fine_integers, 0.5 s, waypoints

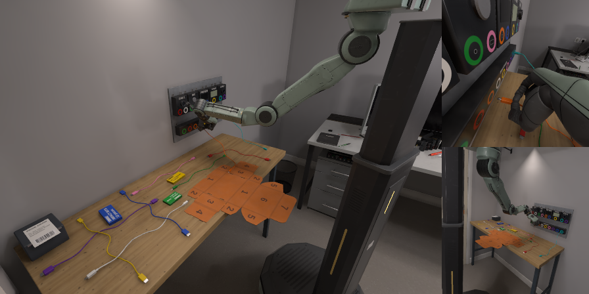R 753 268 170, 44 11 -89, 25 -97 0, 0, tips 24 48 129, 26 62 131, 9 54 75, -14 52 67. Base. Camera -363 879 689, 74 -50 -45, -56 -83 0
75266,26756,17003,-29769,-3715,-7115,0,2368,4811,12905,2560,6218,13146,854,5411,7537,-1391,5240,6685,0,0,0

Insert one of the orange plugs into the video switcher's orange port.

76981,27347,16696,-29758,-3715,-7123,0,2438,6271,12051,2811,4707,12118,857,5409,7547,-1389,5238,6636,-1,0,1
